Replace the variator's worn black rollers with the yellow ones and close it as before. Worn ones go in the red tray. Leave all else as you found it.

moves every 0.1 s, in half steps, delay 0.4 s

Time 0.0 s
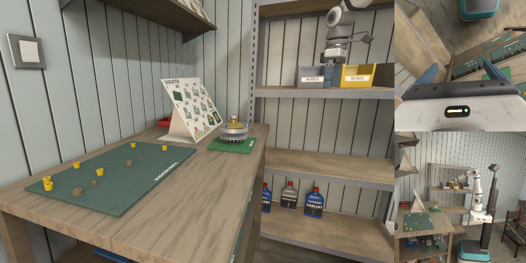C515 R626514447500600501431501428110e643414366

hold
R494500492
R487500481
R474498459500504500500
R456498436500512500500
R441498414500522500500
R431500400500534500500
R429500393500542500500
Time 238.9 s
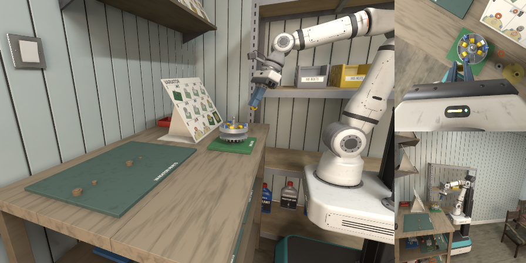C515 R551530442456589491477498597013e667466427

R487530513
R496522505
R500510500
hold
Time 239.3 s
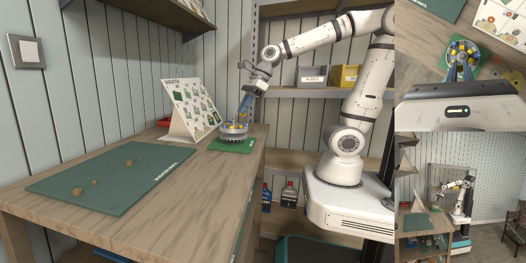C515 R542537449452587490480500598013e657463427

hold
R500500500
hold
hold
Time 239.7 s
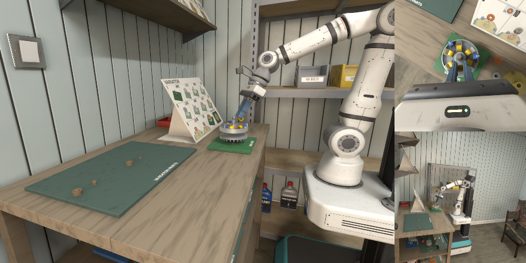C515 R541541450451587490481500598013e653462428

R500512500499500502500
R500524500
R500526500
R500522500
R500516500
R500510500
hold
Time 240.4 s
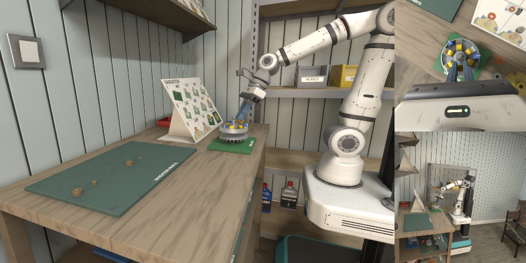C515 R541544450451586490481500598013e652462428

hold
hold
R500500500500500500504
hold
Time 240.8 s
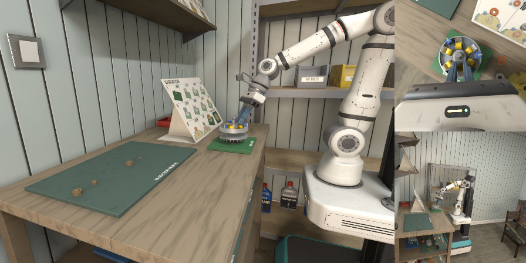C515 R541548450451586490481500598013e651462429

hold
hold
hold
hold
hold
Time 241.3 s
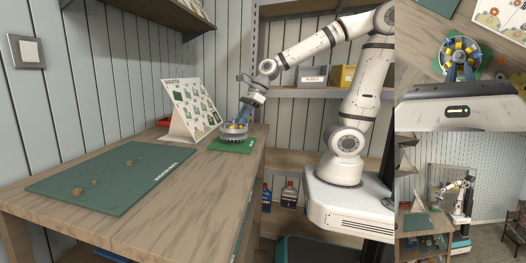C515 R541548450451586490481500598017e651462429

hold
hold
hold
hold
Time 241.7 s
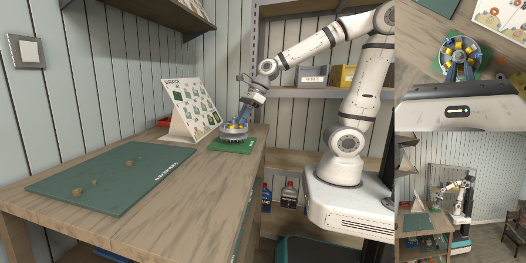C515 R541548450451586490481500598017e651462429

hold
hold
R500488500
R501474503
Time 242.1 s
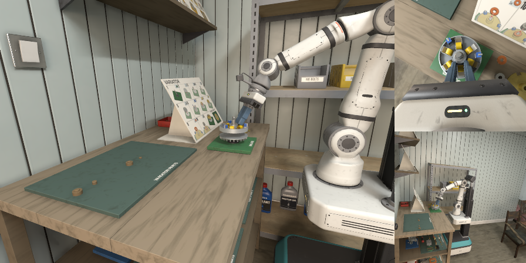C515 R541548450451586490481500598017e651462429

R503462510503498499500
R506458521505492498524
R510474546511480493500
R516496571520466486500
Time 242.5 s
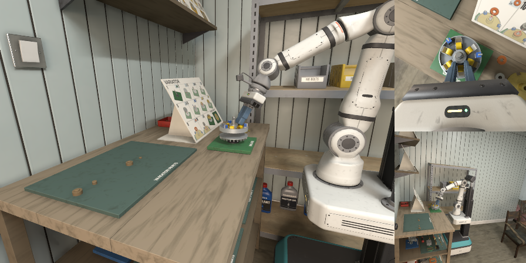C515 R541548450451586490481500598017e651462428

R521522594529448478500
R525542606532434473500
R526554610531426471500
R526560608527424469500
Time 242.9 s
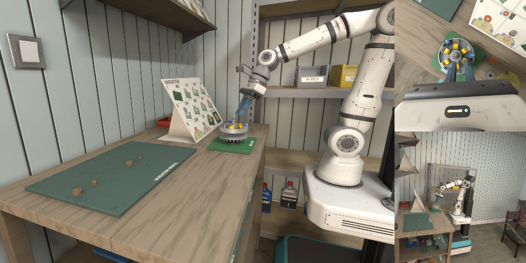C515 R543540455454588490473496596019e652462427

R526558604521426469500
R522556596517432470500
R519548580510450478500
R515536562505470487500
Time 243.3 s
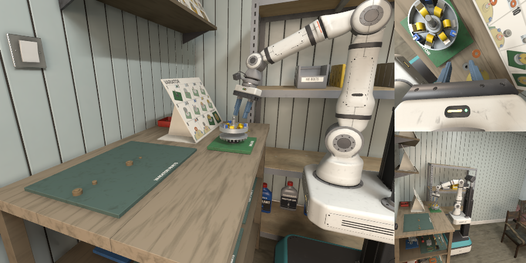C515 R548547477474596494432486572041e636461433

R511524542504486493500
R506516525
R502506511
R501502504500500500500
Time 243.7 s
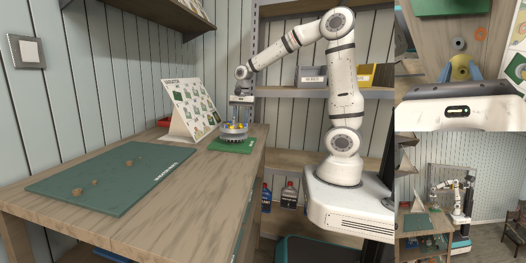C515 R552559497496600498405497531041e621462446

hold
hold
hold
R499510502
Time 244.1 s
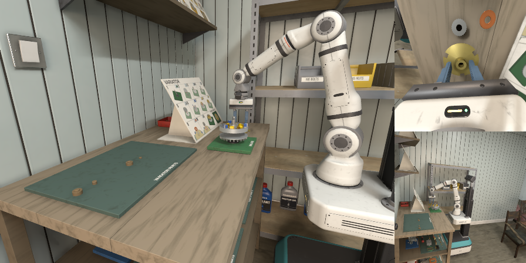C515 R554562504500600500403500525041e617464449

R500522506
R500522506500498500500
R501514504
R499506502
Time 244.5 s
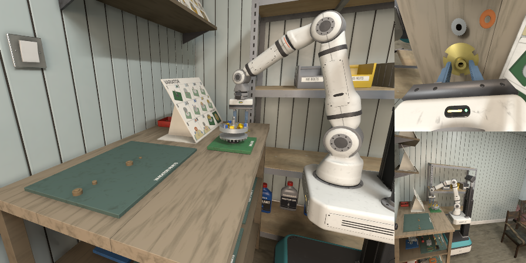C515 R554562504500600500403500525041e617464450

hold
R500500500
R500500500500500500476
hold
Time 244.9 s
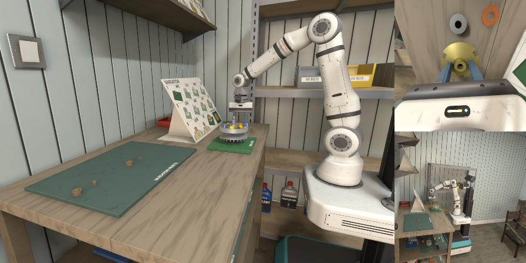C515 R554566505500600500403500524041e616464451

hold
hold
hold
hold
hold
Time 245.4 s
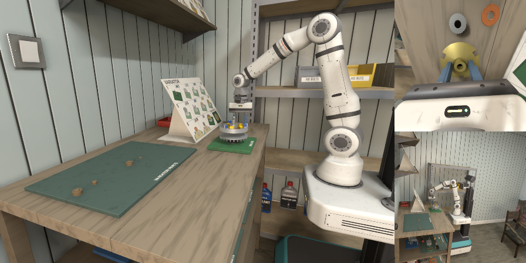C515 R554567505500600500403500524035e615464452

hold
R500490500
R500480500
R499468497
R493458489500498500500
R477446473500488500500
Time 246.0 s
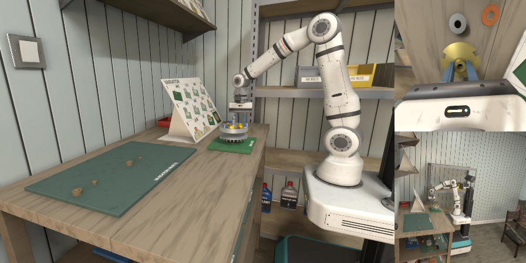C515 R554566505500600500403500524027e615464452

R463436454500478500500
R448432436500468500500
R441432425500462500500
R439440424500462500500
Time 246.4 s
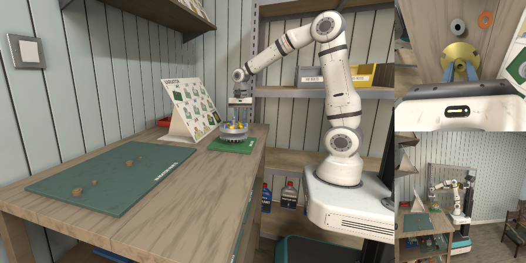C515 R553559504500600500403500522027e617464449

R444448430498466499500
R454458442498474499500
R465468454499484502500
R477480469499492502500
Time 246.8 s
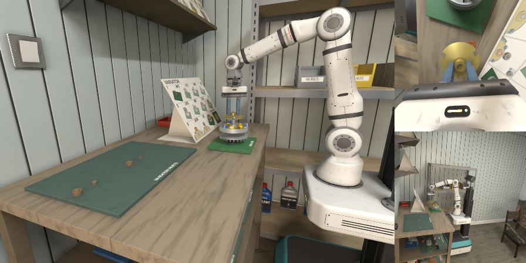C515 R541545489500600501400500498027e619463444

R485488482
R492494493
hold
hold
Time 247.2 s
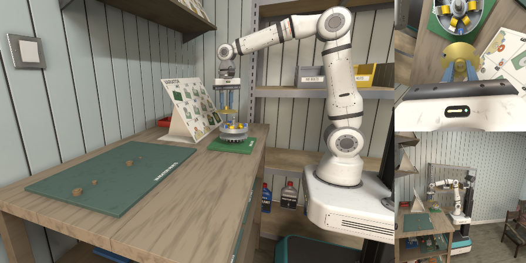C515 R532536478500600500402500481027e616463442

hold
hold
R504496489
R507492473
R512488447
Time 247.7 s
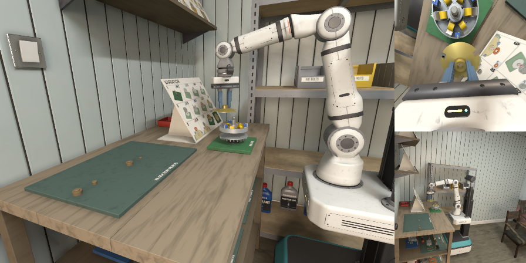C515 R531536476500600500402500481027e616463442

R517486426
R520488412500498500500
R519496413
R515510431
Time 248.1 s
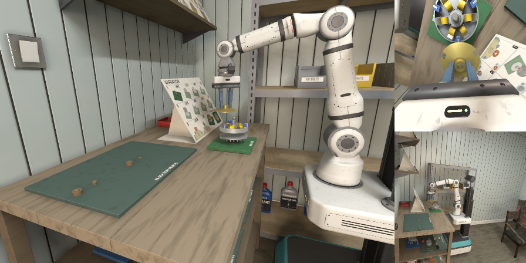C515 R532535472500600500402500481027e617463441

R511520451
R505522474
R501520490
R501516498
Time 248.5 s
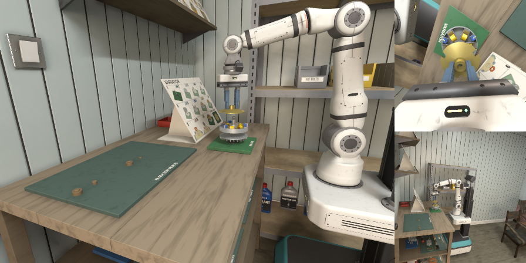C515 R536534454499600501402500480027e625461436

R500512500
R501510503
R501510503
R500510500
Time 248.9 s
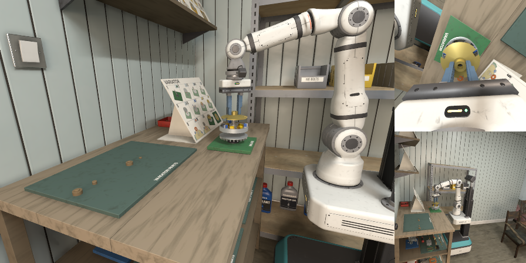C515 R537538449500600500402500480027e626461435

R500510500
R500508500
R500506500
hold
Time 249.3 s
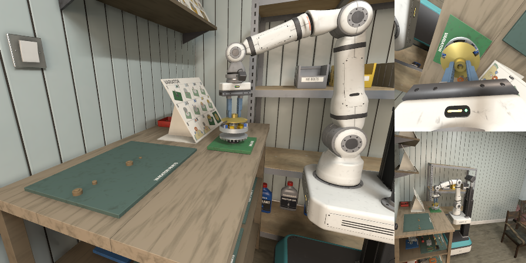C515 R537541449500600500402500480027e626461435

hold
hold
hold
hold
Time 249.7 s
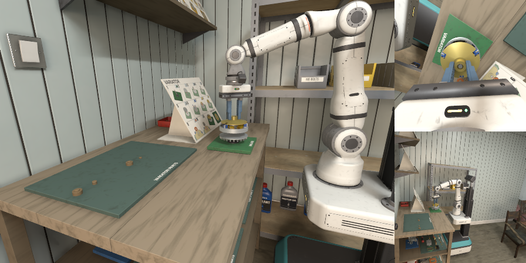C515 R536543449499600500402499480027e625461435

R500500500
hold
R500502500
R500502500
R502502501
hold
R500500500
R497500501
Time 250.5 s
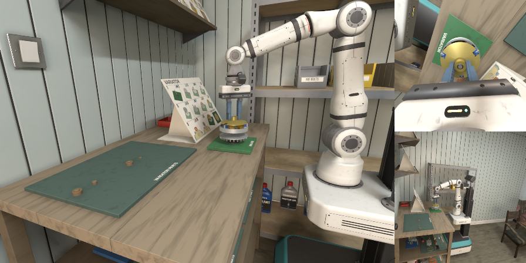C515 R536543449500600500402500480027e625461436

R498500499
R499500497
R501500496500500500500
R501502496
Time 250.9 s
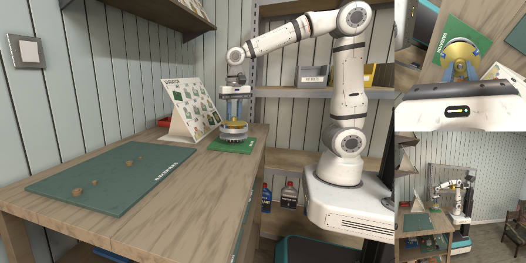C515 R536544449499600500402499480027e625461436

R503502499
hold
R500502500
hold
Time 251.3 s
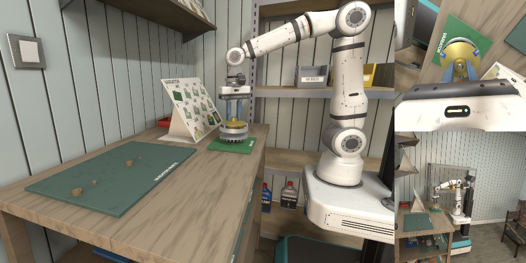C515 R536544449500600500402500480027e625461436

R498502499
R499500497
hold
R501502496
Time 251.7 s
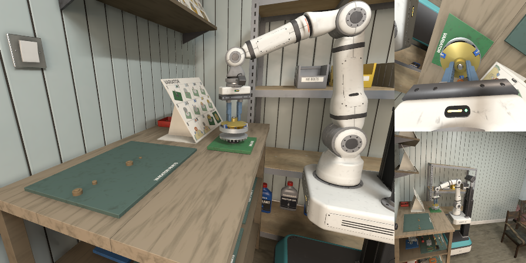C515 R536544449500600500402500480027e625461436

hold
R501504498
R501506498
R501506498
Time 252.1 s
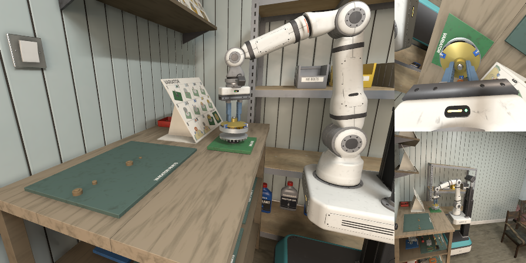C515 R536545449500600500402500480027e624461436

hold
hold
hold
hold
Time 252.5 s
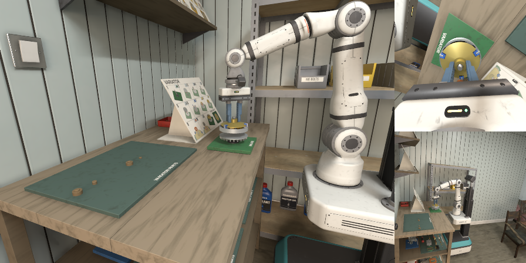C515 R536546449500600500402500480027e624461436

hold
hold
R501500498500500500519
hold
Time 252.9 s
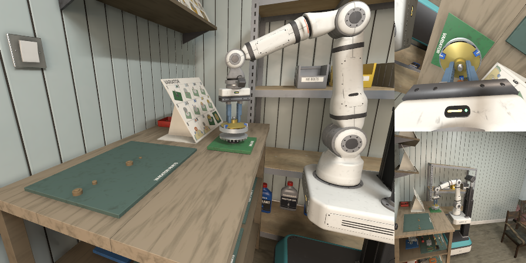C515 R536546449500600500402500480027e624461436

hold
R500500500
hold
hold
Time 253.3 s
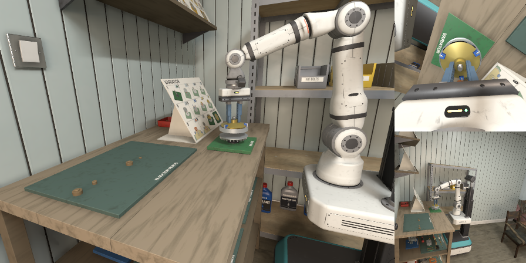C515 R536546449500600500402500480027e624461436

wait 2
R500488500
R500474500
R500462500
R499460504
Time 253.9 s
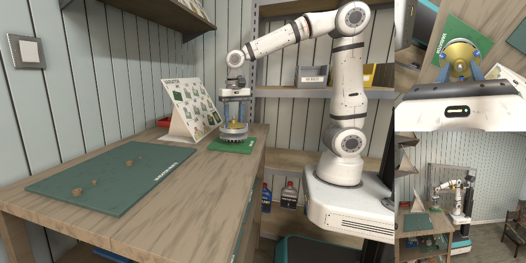C515 R536546449500600500402500480046e624461436

R499468516
R497482535500504500500
R493508559500510500500
R490534579500516500500
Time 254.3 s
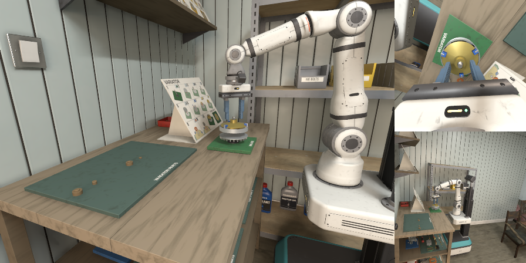C515 R536541449500600500402500480046e625461435

R489554594500520500500
R490566598500522500500
R490570592500522500500
R490568579500520500500
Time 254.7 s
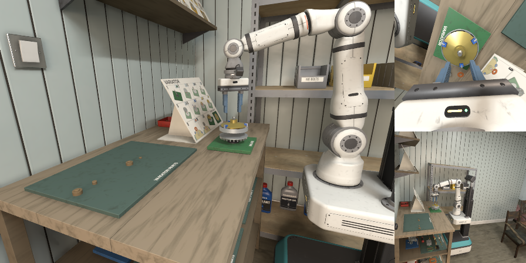C515 R536538457500600500401500483046e624461436

R494564559502514501500
R497556541502510501500
R499540521
R499526508
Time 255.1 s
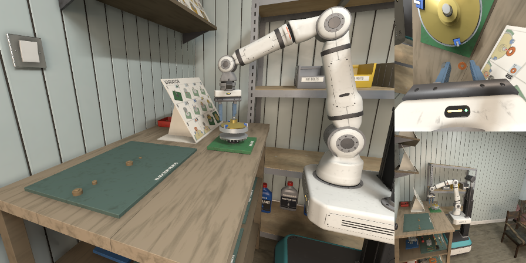C515 R533549474500600499400500497046e614463443

R499512502
hold
hold
hold
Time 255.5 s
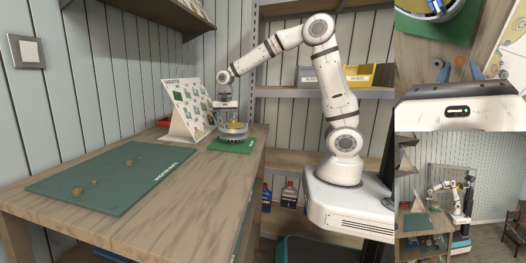C515 R532563486500600499400500507046e607466448

hold
R500508500
R502518501
R502522501
R502518501
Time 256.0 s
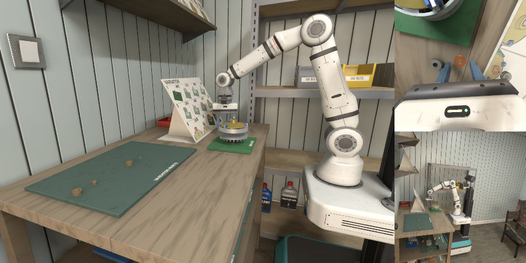C515 R532564487500600500400500507046e607466449

R500514500
R499510502
hold
R500504500501500498483
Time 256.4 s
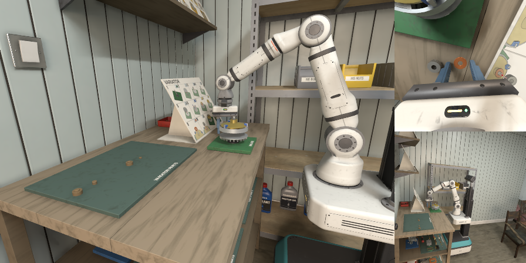C515 R532568487500600500400500507046e605466449

hold
hold
hold
hold
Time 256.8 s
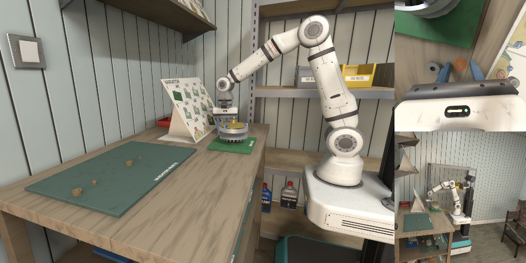C515 R532569487500600500400500507046e605467450

R502504501
R502504501500500500495
hold
hold
hold
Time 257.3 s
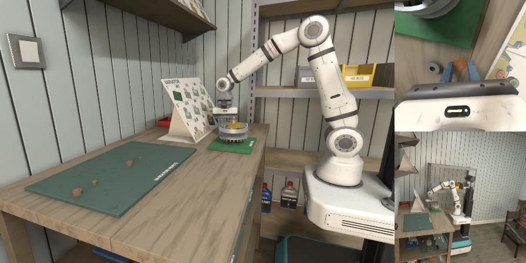C515 R532569487500600500400500507033e605467450

hold
R502494501
R502482501
R501464498
R500448494
R502426482498494499500
R503410467498490499500
R505410442500488500500
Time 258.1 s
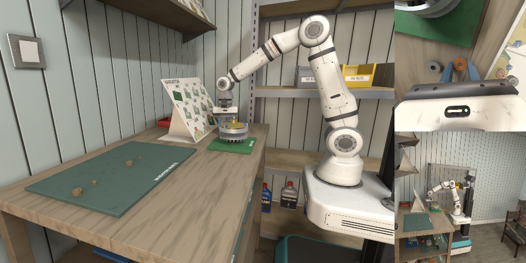C515 R532568487500600500400500507033e606466449

R508420420500488500500
R511438405500488500500
R511454400498488499500
R510468408498488499500
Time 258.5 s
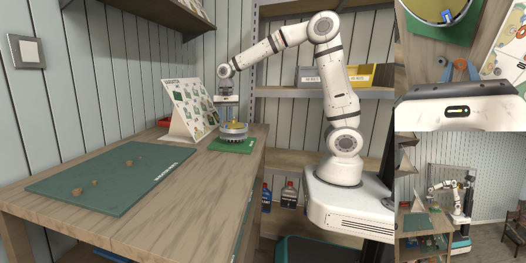C515 R533553483500600500400500503033e612464445

R510480421498492499500
R508494439
R503504459500498500500
R501512479
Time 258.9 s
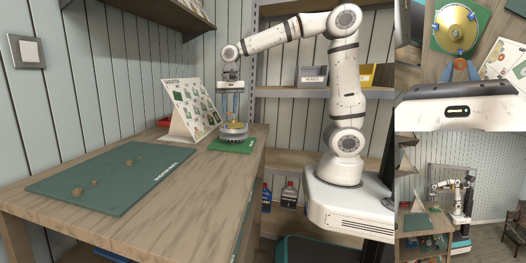C515 R535539464500600500400500494033e622462438

R501514492
R500510500
hold
hold
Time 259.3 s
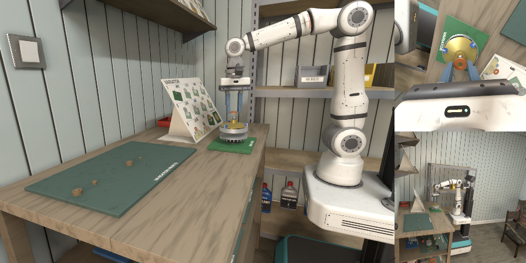C515 R536536450500600500401500490033e626461435

R500500500
hold
hold
R500504500
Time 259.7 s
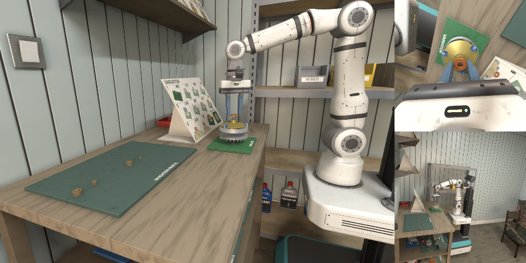C515 R536539449500600500401500490033e626461435

R500508500
R500508500
R500508500
R500508500
R500506500
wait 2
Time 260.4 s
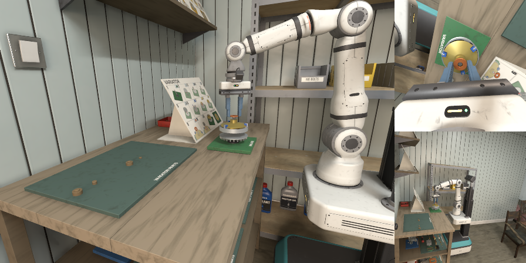C515 R536540449500600500401500490033e626461435

R500500500
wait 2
R500504500
R500508500
R500508500
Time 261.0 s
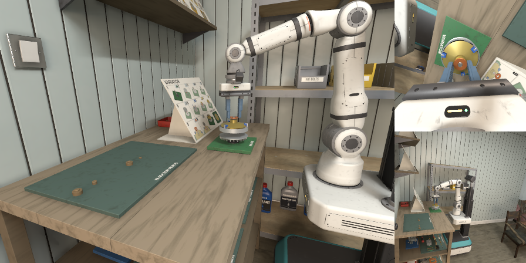C515 R536541449500600500401500490033e625461435

R502506501500500500511
R502504501
hold
hold
hold
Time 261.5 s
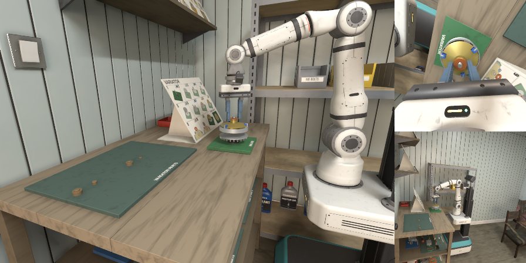C515 R536543449500600500401500490033e625461435

hold
hold
hold
R500488500
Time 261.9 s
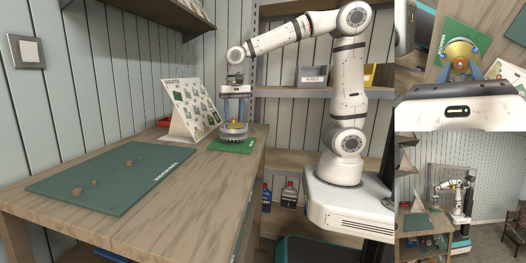C515 R536543449500600500401500490044e625461435

R499476502
R502468505
R504468514500496500500
R510480533500488500500
R517500556500480500500
R524522578499466497500
